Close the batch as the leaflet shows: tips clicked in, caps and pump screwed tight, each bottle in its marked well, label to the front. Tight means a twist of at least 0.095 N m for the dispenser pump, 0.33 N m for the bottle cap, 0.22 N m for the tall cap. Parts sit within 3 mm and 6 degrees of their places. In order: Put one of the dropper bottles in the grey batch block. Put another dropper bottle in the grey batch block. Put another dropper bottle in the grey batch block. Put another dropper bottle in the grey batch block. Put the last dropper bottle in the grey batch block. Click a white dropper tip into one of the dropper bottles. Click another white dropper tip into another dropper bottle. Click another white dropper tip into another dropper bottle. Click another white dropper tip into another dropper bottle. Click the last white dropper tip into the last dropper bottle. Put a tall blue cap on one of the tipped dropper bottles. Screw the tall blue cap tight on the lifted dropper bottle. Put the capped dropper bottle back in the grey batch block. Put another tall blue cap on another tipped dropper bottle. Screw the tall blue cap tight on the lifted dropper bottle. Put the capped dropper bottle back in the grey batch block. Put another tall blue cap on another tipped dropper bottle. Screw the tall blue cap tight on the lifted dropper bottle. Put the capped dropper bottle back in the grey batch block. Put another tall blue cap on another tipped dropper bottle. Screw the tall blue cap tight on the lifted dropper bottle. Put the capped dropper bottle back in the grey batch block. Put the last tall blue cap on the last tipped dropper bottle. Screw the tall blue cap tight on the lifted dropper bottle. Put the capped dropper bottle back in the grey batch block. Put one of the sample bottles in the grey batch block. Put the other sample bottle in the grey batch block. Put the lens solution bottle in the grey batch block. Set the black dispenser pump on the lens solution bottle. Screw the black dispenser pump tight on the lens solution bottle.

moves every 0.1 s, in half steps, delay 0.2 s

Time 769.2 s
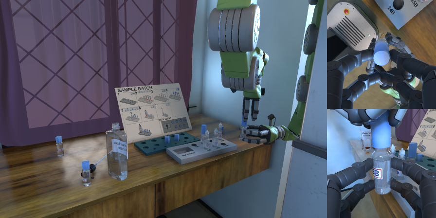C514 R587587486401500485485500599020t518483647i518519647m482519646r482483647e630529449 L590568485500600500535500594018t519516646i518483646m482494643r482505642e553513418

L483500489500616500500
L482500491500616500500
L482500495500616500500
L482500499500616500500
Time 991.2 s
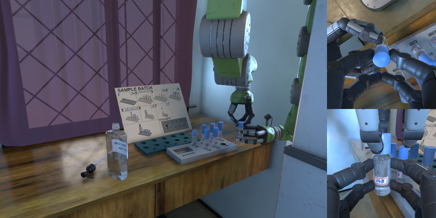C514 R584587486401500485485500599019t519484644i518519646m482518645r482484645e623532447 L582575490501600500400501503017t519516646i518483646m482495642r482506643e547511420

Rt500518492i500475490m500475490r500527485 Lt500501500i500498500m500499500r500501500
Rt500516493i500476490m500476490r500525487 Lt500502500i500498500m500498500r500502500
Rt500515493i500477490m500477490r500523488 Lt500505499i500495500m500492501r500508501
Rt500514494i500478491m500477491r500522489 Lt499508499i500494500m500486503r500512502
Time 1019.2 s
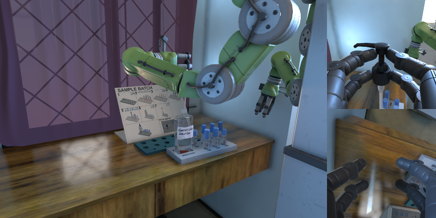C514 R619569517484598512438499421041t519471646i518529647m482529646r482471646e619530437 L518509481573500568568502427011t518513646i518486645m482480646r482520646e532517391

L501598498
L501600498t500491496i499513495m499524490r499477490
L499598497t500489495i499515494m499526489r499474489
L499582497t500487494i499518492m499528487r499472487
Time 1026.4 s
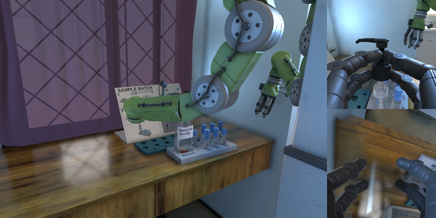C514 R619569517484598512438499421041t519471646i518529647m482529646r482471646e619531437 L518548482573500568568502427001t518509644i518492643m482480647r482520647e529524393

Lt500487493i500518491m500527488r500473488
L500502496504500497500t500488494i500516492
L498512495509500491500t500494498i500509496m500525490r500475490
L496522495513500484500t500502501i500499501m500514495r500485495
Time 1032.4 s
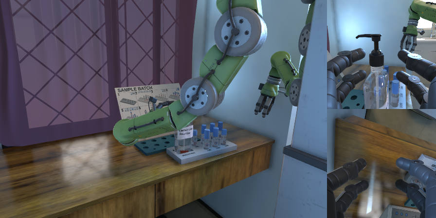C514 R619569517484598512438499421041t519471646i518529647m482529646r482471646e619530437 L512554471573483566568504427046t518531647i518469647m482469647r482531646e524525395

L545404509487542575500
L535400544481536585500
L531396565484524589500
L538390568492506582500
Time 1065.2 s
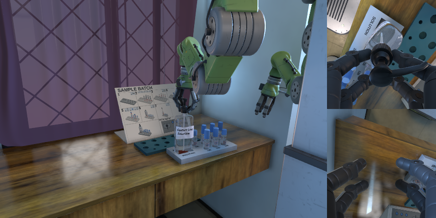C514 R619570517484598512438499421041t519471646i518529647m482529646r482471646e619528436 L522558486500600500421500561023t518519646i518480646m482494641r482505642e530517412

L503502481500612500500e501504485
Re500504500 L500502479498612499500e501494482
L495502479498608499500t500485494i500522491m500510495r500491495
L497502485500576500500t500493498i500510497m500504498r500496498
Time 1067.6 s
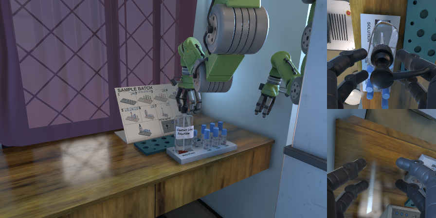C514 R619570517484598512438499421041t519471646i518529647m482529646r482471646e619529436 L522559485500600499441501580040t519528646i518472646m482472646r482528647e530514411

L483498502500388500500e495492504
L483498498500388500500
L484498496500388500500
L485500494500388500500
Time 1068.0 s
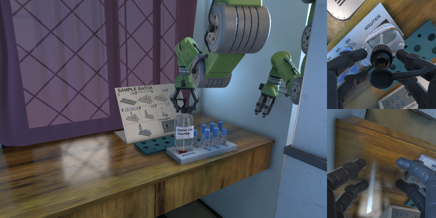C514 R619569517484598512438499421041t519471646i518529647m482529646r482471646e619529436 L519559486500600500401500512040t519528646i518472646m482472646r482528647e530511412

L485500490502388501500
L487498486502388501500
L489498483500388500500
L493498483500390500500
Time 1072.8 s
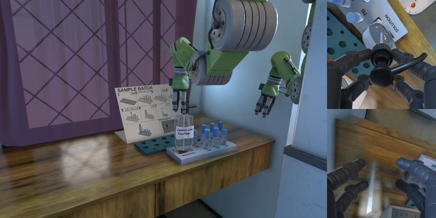C514 R619569517484598512438499421041t519471646i518529647m482529646r482471646e619529436 L515559483501600500473500404023t520519646i518480646m482494641r482505642e529509409

L497500496502502501500
hold
Li501526489
Lt498483493i501526489
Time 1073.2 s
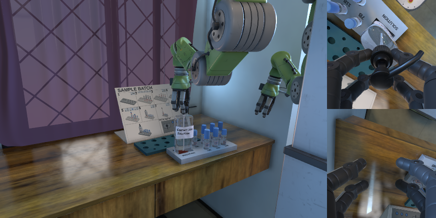C514 R619570517484598512438499421041t519471646i518529647m482529646r482471646e619529436 L515559484500600500464500407023t520519646i518480646m482494641r482505642e529510409

Li502526489
Re500498500 L502500501500524500500i502526489e500510504
L503502506500558500500i502526489
L503502506500558500500i502526489
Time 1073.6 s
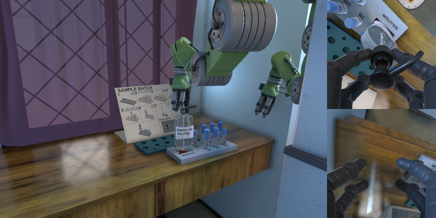C514 R619570517484598512438499421041t519471646i518529647m482529646r482471646e619529436 L515559484500600500464500407023t519519646i518480646m482494641r482505642e529510409

L501500503500532500500i502525490
Lt499485494i502524490m500510495r500490495
Lt500485495i502523490m500511495r500489495
Lt500486495i502521491m500510496r500490496
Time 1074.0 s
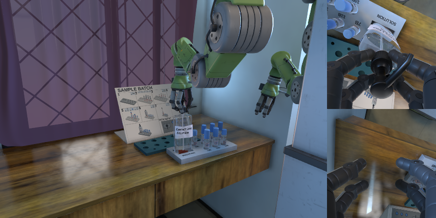C514 R619570517484598512438499421041t519471646i518529647m482529646r482471646e619528436 L516559485500600499437500422017t518516645i518483645m482494641r482505642e529511411

Li502521491r500491496
L501502498502508501500t500488496i502519493m500508497r500493497
L504502502502538501500t500490497i502516494m500505498r500495498
L507502504500562500500t500491497i502514495m500503499r500497499
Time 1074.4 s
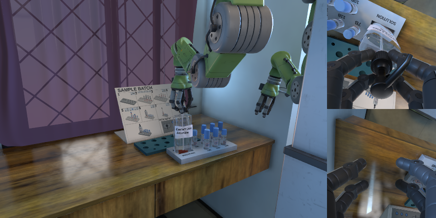C514 R619569517484598512438499421041t519471646i518529647m482529646r482471646e619528436 L515559485500600499437500423017t518516645i518483645m482494642r482505642e529511411

L505502503500546500500t499494498i502511496m500501500r500499500
L502500501500518500500t499497500i502506499m500500501r500500501
Lt499501501i502501500m500495502r500504502
Li502501501m500495502
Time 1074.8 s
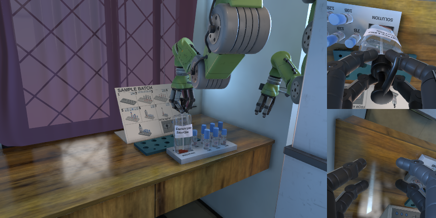C514 R619570517484598512438499421041t519471646i518529647m482529646r482471646e619528436 L516559486500600500417500445009t519512644i518487644m482494642r482507643e529512412

Lt500502501i502501500m500495502r500504502
L499500497501502498500t500502501i502500500m500496502r500503501
L504500500501532498500i501500500m500497501r500503501
L511500501500574500500t500500501i501501500m500498501
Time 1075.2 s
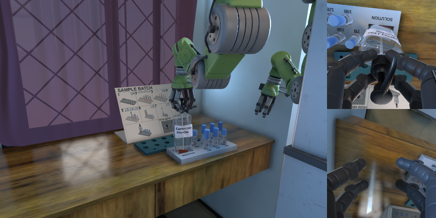C514 R619569517484598512438499421041t519471646i518529647m482529646r482471646e619528436 L516559486500600499416500446011t518513645i518486645m482490644r482510645e529512412

L515498501502600501500t500501500i500499501m500497501r500503501
L516498500502606501500
L513500498500578500500
L505500498500536500500t500499500i500501500m500501500r500499500
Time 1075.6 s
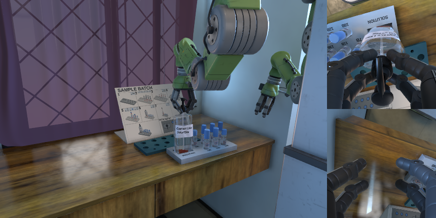C514 R619570517484598512438499421041t519471646i518529647m482529646r482471646e619528436 L518559486500600500401500487012t518514647i518486646m482487646r482513646e529514412

Li500501500m500501500
hold
hold
hold
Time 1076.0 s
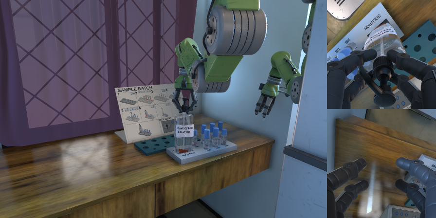C514 R619569517484598512438499421041t519471646i518529647m482529646r482471646e619528436 L520559487500600500402500522012t518514646i518486646m482486646r482514646e530515412

Re500498500 L507498495500542500500e502512501
Re499506497 L514500491500586500500
L515500490500608500500
L511500488500602500500
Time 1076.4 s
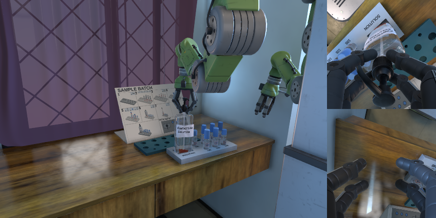C514 R619569517484598512438499421041t519471646i518529647m482529646r482471646e619528436 L520559486500600500405500532012t518514646i518486646m482487646r482514646e530516412

L507500490500564500500
L503500495500524500500
hold
L499498497
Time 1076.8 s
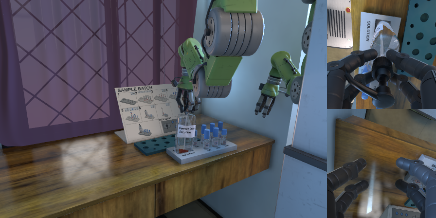C514 R619569517484598512438499421041t519471646i518529647m482529646r482471646e619529436 L523560485500600500445500583012t518514646i518486646m482487646r482514646e530519411

hold
hold
L502500492500544500500
L506500485500588500500
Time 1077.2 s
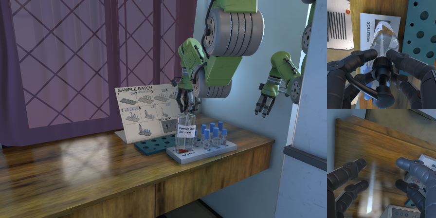C514 R619569517484598512438499421041t519471646i518529647m482529646r482471646e619529436 L523559485500600500446500584012t518514646i518486646m482487646r482514646e530519411

L503500481500608500500e501504485
Re500504500 L501500482500600500500e501498485
L500500487500564500500e501498489
L501500494500526500500e502502496
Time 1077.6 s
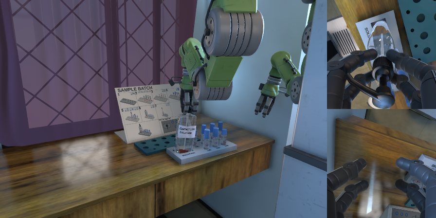C514 R619570517484598512438499421041t519471646i518529647m482529646r482471646e619528436 L523560483500600500493500600012t518514646i518486646m482487646r482514646e531520409

hold
hold
hold
hold
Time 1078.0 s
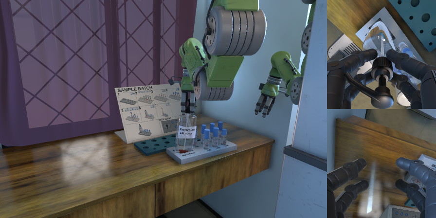C514 R619569517484598512438499421041t519471646i518529647m482529646r482471646e619529436 L523560481500600500522500598012t518514646i518486646m482487646r482514646e531520408

Lt500501500i500499500m500499500
Lt500505500i500495500m500495500r500505500
Lt500511501i500489501m500488501r500511501
Lt500513500i500487500m500486500r500514500
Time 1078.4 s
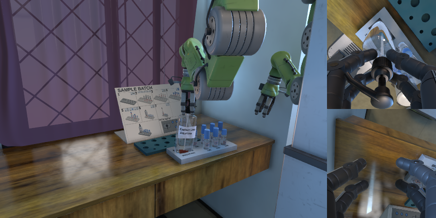C514 R619569517484598512438499421041t519471646i518529647m482529646r482471646e619529436 L523560481500600500522500598012t518514646i518486646m482487646r482513646e531520408

Lr500511500
Lm500494500
hold
hold
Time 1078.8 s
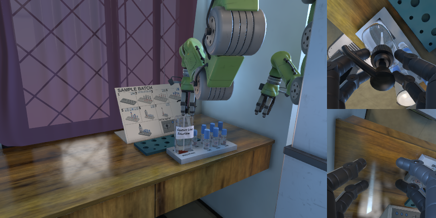C514 R619569517484598512438499421041t519471646i518529647m482529646r482471646e619529436 L523560481500600500522500598036t518527646i518474646m482474646r482525646e531520408

hold
hold
L500498500500482500500
L501498507500438500500
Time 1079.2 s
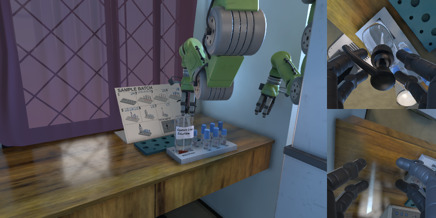C514 R619569517484598512438499421041t519471646i518529647m482529646r482471646e619529436 L523560481500600500522500598040t518528646i518472646m482472646r482528646e531520408

L500498513500398500500
L496498516500382500500
L491498513500380500500e497484514
L487498511500380500500e496488512
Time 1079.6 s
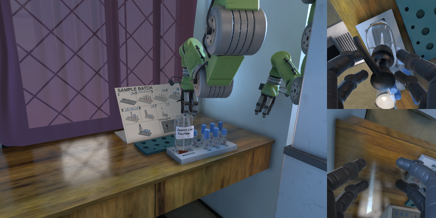C514 R619569517484598512438499421041t519471646i518529647m482529646r482471646e619529436 L523560483500600500482500598040t518528646i518472646m482472646r482528646e531518409

L486496509502380501500e495488509
Re500502500 L483496507502378501500
L483498502500378500500
L483498498500380500500
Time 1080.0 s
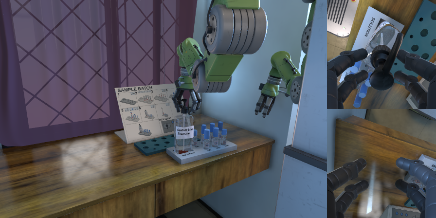C514 R619570517484598512438499421041t519471646i518529647m482529646r482471646e619528436 L521559486500600499413500550040t518528646i518472646m482472646r482528646e530514412

L482496495500380500500
L482498490502380501500
L484498487502380501500
L488498484500380500500
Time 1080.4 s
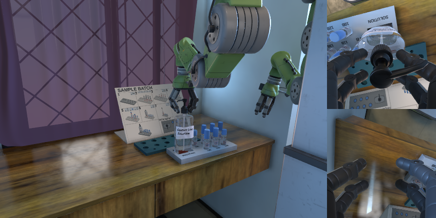C514 R619569517484598512438499421041t519471646i518529647m482529646r482471646e619529436 L517559486500600499406500465040t518528646i518472646m482472646r482528646e529511412

L492498482500380500500
L494498481500380500500
L498498483500398500500t500496500i500504500m500504500r500496500
L499498488500442500500t500491500i500509500m500510500r500490500
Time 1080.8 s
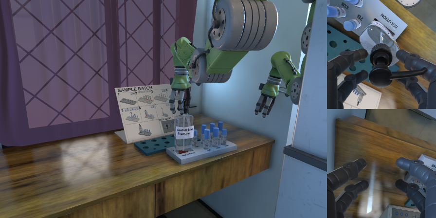C514 R619569517484598512438499421041t519471646i518529647m482529646r482471646e619529436 L515559484500600500467500406040t518528646i518472646m482472646r482528646e529507409

Lt500499500i500502500m500503500r500497500
Lt500494498i500511497m500511497r500489497
Lt500491497i500515495m500515495r500486495
Lt500491498i500513497m500512497r500488497
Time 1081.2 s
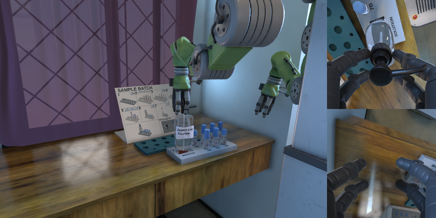C514 R619569517484598512438499421041t519471646i518529647m482529646r482471646e619529436 L514559481500600500513500401029t518522646i518477647m482478647r482522647e529505406

L500498500500516500500
Re500498500 L502498505500556500500t500492498i500512497e499514511
L503500511500592500500t500490497i500514495m500503499r500497499
L506500515500606500500i500515495m500504499r500496499
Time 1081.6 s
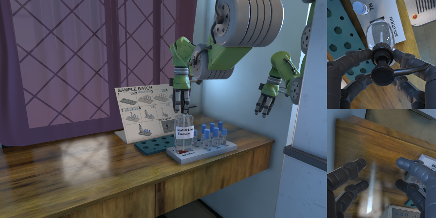C514 R619569517484598512438499421041t519471646i518529647m482529646r482471646e619529436 L514559482500600500509500400025t518521646i518480646m482490643r482510643e529505407

L505500512500592500500i500514496m500502500r500498500
L504500505500552500500t499490497i500514495m500502499r500498499
L503500499500518500500i500512496
Li500512496
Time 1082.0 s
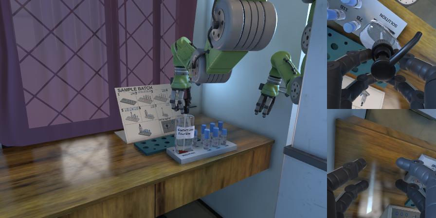C514 R619569517484598512438499421041t519471646i518529647m482529646r482471646e619529436 L515559485500600500446500416022t519520646i518482646m482493643r482507642e529508410

Lt500488496i500515495m500504498r500496498
Lt500486495i500518493m500506497r500494497
L501500498500506500500t500484494i500520492m500509496r500491496
L504500502500540500500t500483493i500522490m500510495r500490495
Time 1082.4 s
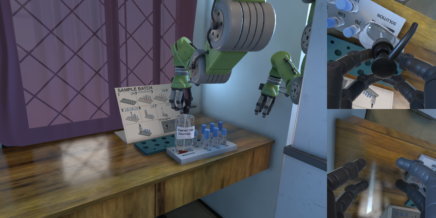C514 R619569517484598512438499421041t519471646i518529647m482529646r482471646e619529436 L515559485500600499440500420021t519519646i518482645m482493642r482507642e529508410

L511500506500580500500t499483493i500524490m500511495r500489495
L515500506501604498500t500483494m500512495r500488495
L516498504500604500500t500493498i500510497m500509497r500491497
L511498501502570501500t500509505i500487507m500489505r500511505
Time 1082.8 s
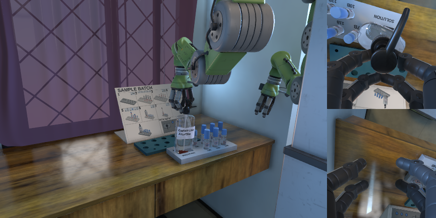C514 R619569517484598512438499421041t519471646i518529647m482529646r482471646e619529436 L516559486500600499420500440001t519510643i518493641m482494641r482506641e529509411

Li500487506
hold
L498498499500500500500
hold
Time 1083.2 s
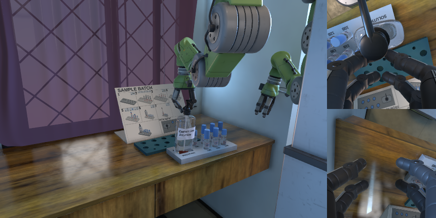C514 R619570517484598512438499421041t519471646i518529647m482529646r482471646e619529436 L518559487500600500401500487009t518514646i518489645m482488645r482512645e530511412

Lm500499500
hold
hold
hold
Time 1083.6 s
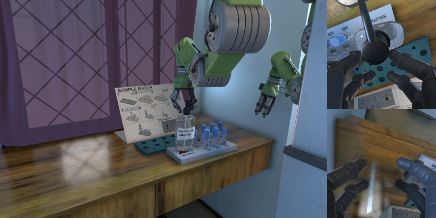C514 R619569517484598512438499421041t519471646i518529647m482529646r482471646e619529436 L518559487500600500401500487017t518517647i518484647m482484646r482516646e529511412

hold
hold
hold
hold
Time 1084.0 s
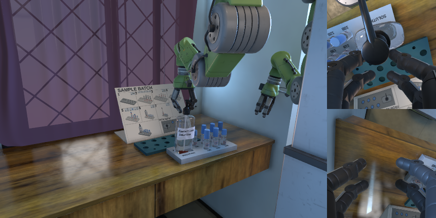C514 R619569517484598512438499421041t519471646i518529647m482529646r482471646e619529436 L518559487500600500401500487017t518517647i518484647m482483646r482516646e529511412

hold
hold
hold
hold
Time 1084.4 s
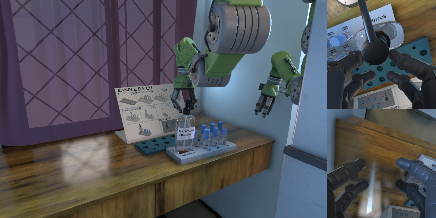C514 R619569517484598512438499421041t519471646i518529647m482529646r482471646e619529436 L518559487500600500401500487017t518517647i518484647m482483646r482516646e529511412

hold
hold
hold
hold
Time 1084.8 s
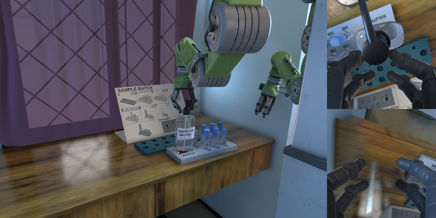C514 R619569517484598512438499421041t519471646i518529647m482529646r482471646e619529436 L518559487500600500401500487017t518517647i518484647m482483646r482516646e529511412

hold
hold
hold
hold
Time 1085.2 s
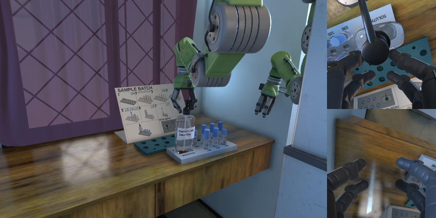C514 R619569517484598512438499421041t519471646i518529647m482529646r482471646e619529436 L518559487500600500401500487017t518517647i518484647m482483646r482516646e529511412

hold
hold
hold
hold
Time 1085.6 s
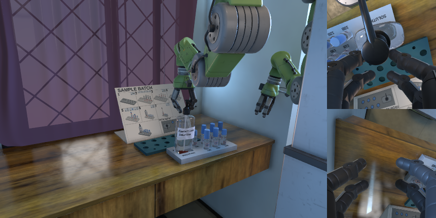C514 R619569517484598512438499421041t519471646i518529647m482529646r482471646e619529436 L518559487500600500401500487017t518517647i518484647m482483646r482516646e529511412

hold
hold
hold
hold
